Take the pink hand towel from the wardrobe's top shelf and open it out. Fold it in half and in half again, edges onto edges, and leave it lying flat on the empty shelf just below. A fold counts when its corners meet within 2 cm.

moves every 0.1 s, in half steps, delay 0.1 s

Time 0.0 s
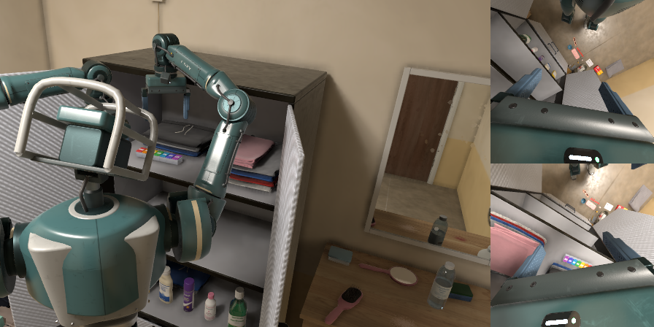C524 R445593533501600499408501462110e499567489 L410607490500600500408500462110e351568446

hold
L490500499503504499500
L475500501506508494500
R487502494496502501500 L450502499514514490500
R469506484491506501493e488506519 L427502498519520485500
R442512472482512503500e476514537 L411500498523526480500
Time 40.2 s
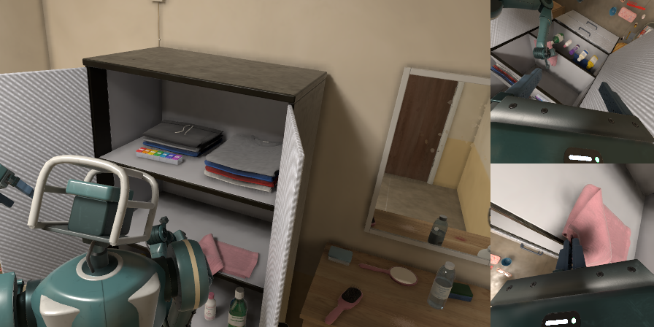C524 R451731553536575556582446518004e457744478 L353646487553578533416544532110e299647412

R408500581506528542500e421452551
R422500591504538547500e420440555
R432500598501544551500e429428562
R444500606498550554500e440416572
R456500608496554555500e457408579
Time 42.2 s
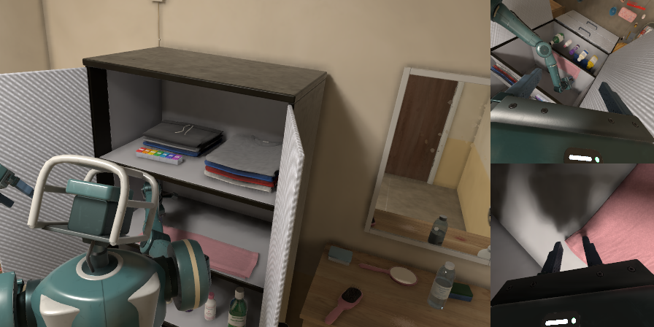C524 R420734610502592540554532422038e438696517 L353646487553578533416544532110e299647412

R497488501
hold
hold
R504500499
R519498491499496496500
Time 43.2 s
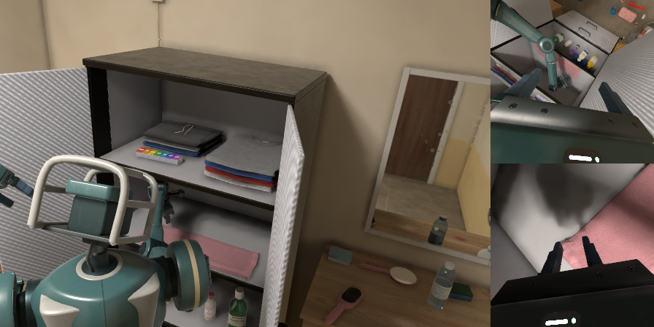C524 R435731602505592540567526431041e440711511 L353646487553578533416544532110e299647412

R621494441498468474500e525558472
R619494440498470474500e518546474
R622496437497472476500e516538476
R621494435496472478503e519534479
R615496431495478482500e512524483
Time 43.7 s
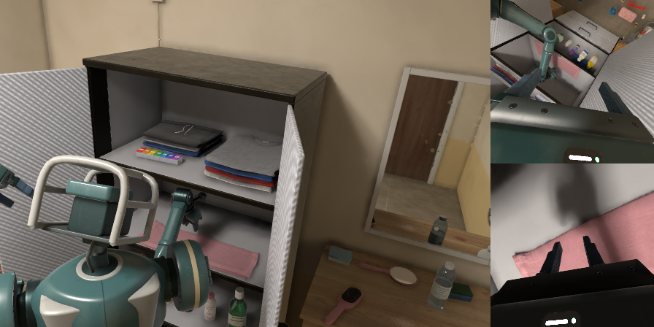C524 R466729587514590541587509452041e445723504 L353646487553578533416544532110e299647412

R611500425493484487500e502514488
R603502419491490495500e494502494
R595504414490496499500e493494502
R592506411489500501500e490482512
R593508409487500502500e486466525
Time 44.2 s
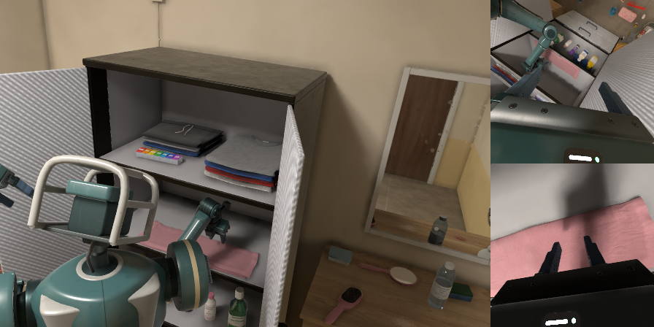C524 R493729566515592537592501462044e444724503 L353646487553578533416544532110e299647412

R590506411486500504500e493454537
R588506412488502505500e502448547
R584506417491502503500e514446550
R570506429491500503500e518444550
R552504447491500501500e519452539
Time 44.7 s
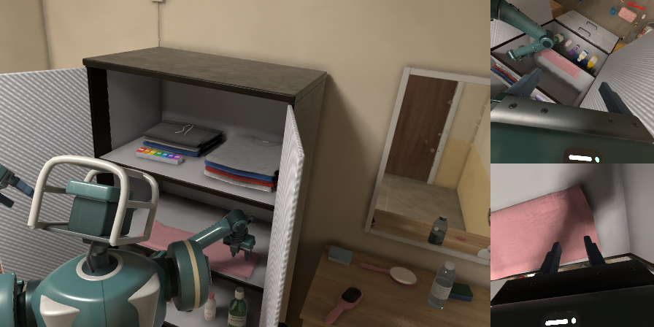C524 R516730544512595529592500461044e445711514 L353646487553578533416544532110e299647412

R533504466e513464527
R517502484e507482513
R506500495
hold
hold
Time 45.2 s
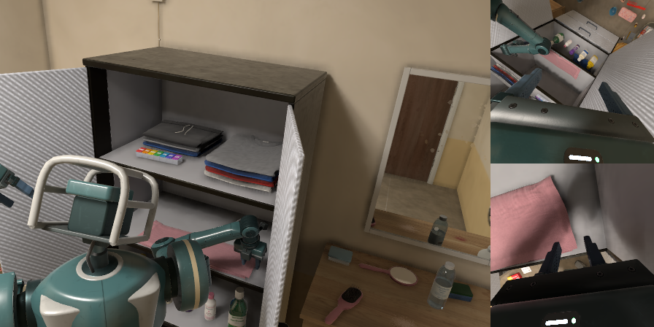C524 R522731538511596526592500461044e447706517 L353646487553578533416544532110e299647412

R501514498484500504500e502488507
R499528497470500508500e502478513
R497540495462502509500e502470515
R497544495462502507500e502468515
R499538497475500505500e499476510
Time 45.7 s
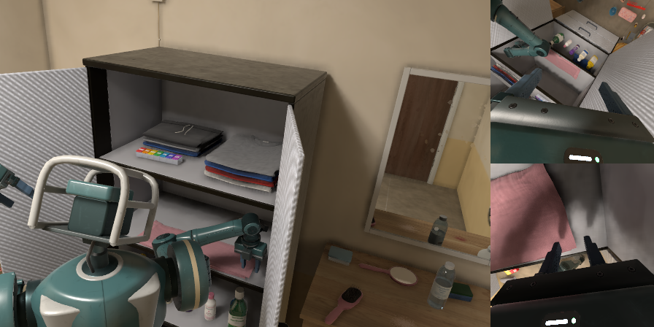C524 R522738537506600502592495461044e447701520 L353646487553578533416544532110e299647412

R498530499489500501492e497488503
R496516501
R493510502499500497488
R493512502
R496510501497500495493
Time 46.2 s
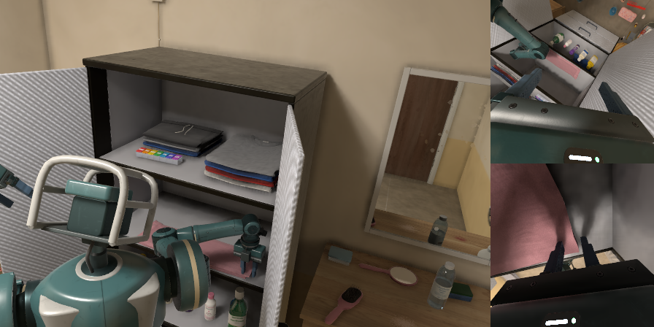C524 R521741537506600497592494461029e446698521 L353646487553578533416544532110e299647412

R493510502497500495500
R496510501496500492494
R493510502496500492500
R493512502496500492493
R491512503494500492500
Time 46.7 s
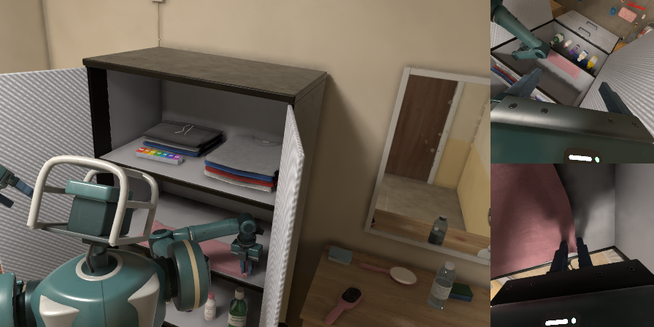C524 R519741538511599495591488461011e442699518 L353646487553578533416544532110e299647412

R493512502495500490497
R492512504
R493512502499500497495
R493514502
hold
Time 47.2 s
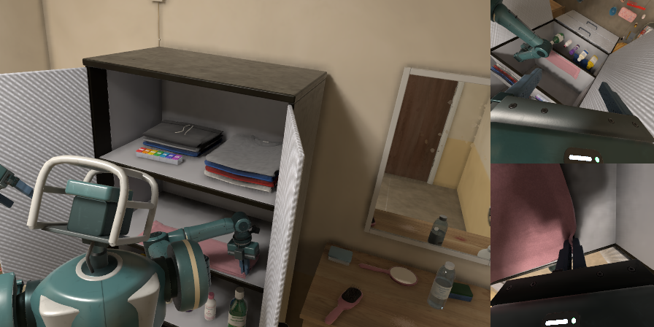C524 R518741539516598493590482461004e440700516 L353646487553578533416544532110e299647412

R497512501499498502500
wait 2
R496510501501502503500
R494500506503508509500
R489488515507518517500
R482474532512534521500
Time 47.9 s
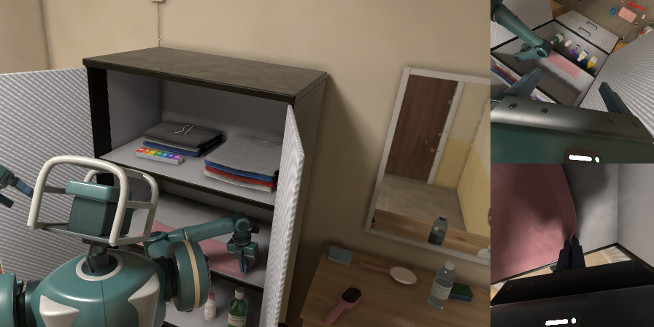C524 R516740540510599494589488456003e441698518 L353646487553578533416544532110e299647412

R475460547514548521500
R470464558509554513500
R471474560503552505500
R477484547502540501500
R486490531502528501500
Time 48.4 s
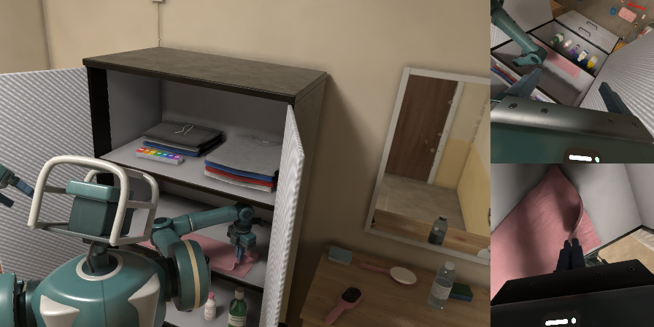C524 R510732553500600499563500423003e442688522 L353646487553578533416544532110e299647412

R493496517502516501500
R498498506
hold
hold
hold
R496500520498514499500
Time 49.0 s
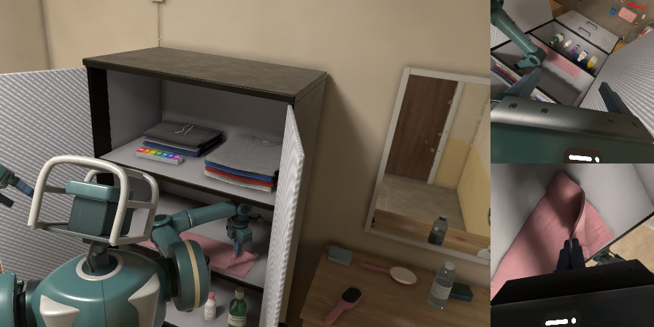C524 R509732555499600500558501418003e442687522 L353646487553578533416544532110e299647412

R493500542498532499500
R491500570500552500500
R493500592502568501500
R501496605508578502500
R514494609516584503500
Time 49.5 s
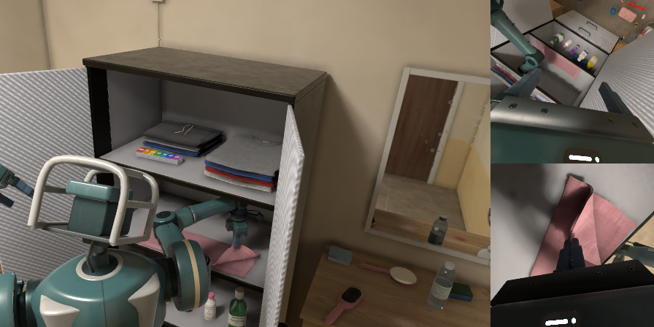C524 R507731574500600501513501401003e449682526 L353646487553578533416544532110e299647412

R537490605527582502500
R558488595535578500500
R581490584533574502500
R594494567522568503500
R604500551513560506500
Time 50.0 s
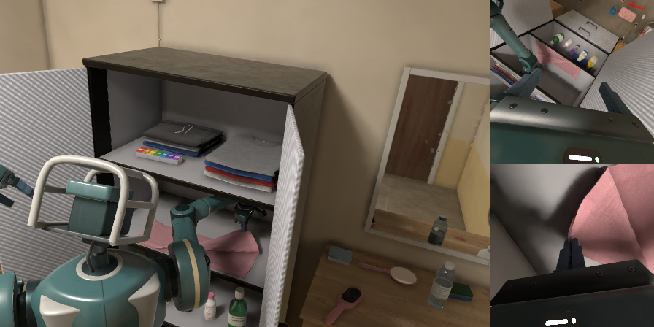C524 R521729596505597522453522415003e468679531 L353646487553578533416544532110e299647412

R601508538508550507500
R591520524510538503500
R573530514511524499510
R551530510511516497504
R536522507509510497510
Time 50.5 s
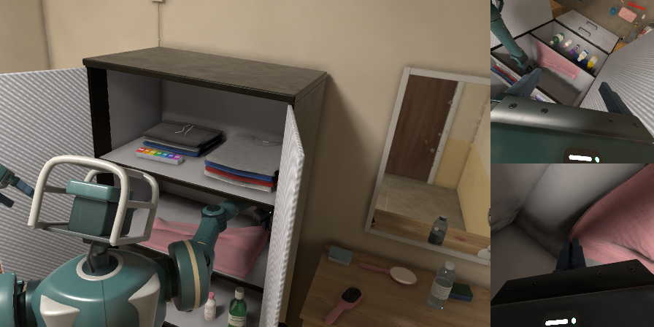C524 R544735604512595528425527439013e489680531 L353646487553578533416544532110e299647412

R518510503
R508498500503500499518
R498482499
R488470498501496498503
R464466493497480489500
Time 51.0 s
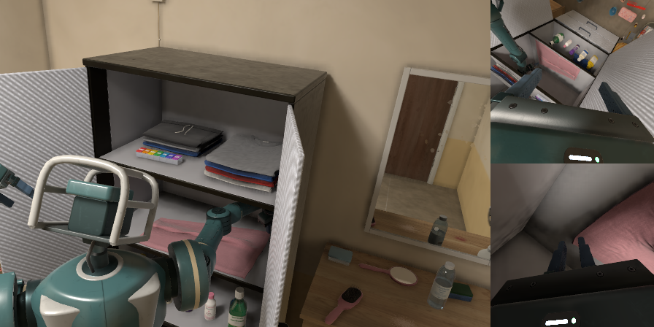C524 R545733604513594530425530440027e488680531 L353646487553578533416544532110e299647412

R438470489496460478504
R415482491495442467500e377520498
R404492491495432461503
R400498492495426456500
R400498492495424456504
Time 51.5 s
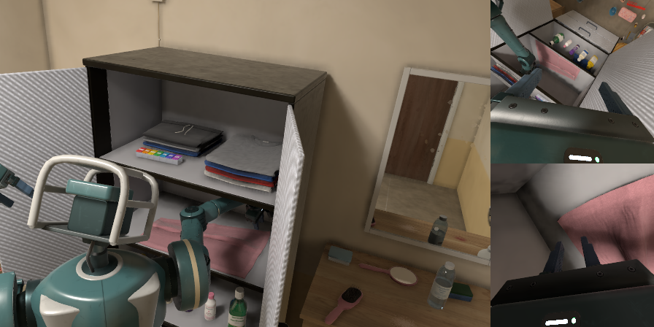C524 R527728602522591535467541415034e458684529 L353646487553578533416544532110e299647412

R398498492495424456500
R398498492495426456503
R397498493494426458500
R395498495494426458503
R387498499493432462500
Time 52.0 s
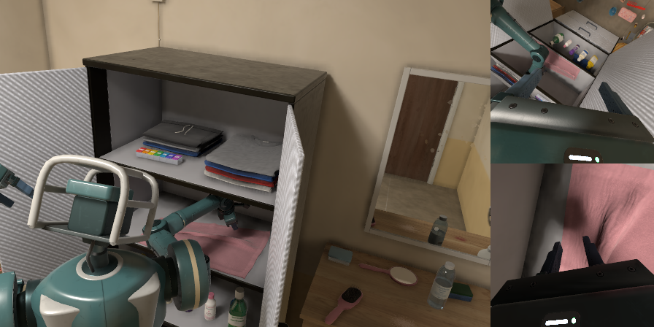C524 R499727600527583549544535417044e434693515 L353646487553578533416544532110e299647412

R375500505489438467500e451532449
R370500514486450477500e476544461
R373504519485464487500e502548480
R373504524483474493500e518540495
R375504524483480495500e528526511
